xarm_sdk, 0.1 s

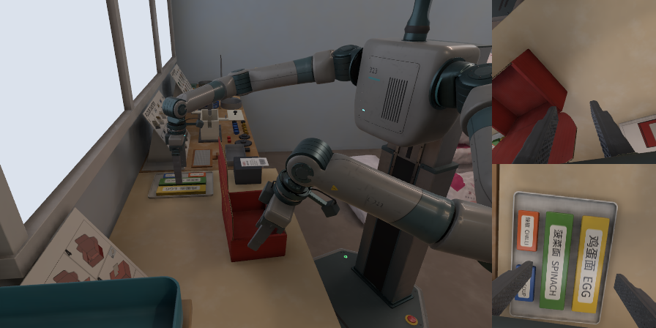R 696 -393 78, 0 0 -100, 36 93 0, 127. L 644 167 174, 16 -41 -90, 68 70 -20, 50. Base. Camera 915 667 644, -38 -81 -45, -91 42 1
right.set_servo_cartesian([696.1, -393.0, 78.3, -179.9, -0.1, 158.7])
right.set_gripper_position(842)
left.set_servo_cartesian([644.4, 167.1, 173.8, -167.2, 23.1, 141.0])
left.set_gripper_position(334)
base.move(0.0, 0.0, 0.0)

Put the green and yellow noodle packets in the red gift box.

right.set_servo_cartesian([693.9, -394.8, 36.2, -179.9, -0.2, 160.5])
left.set_servo_cartesian([644.3, 166.9, 173.7, -167.2, 23.0, 141.1])
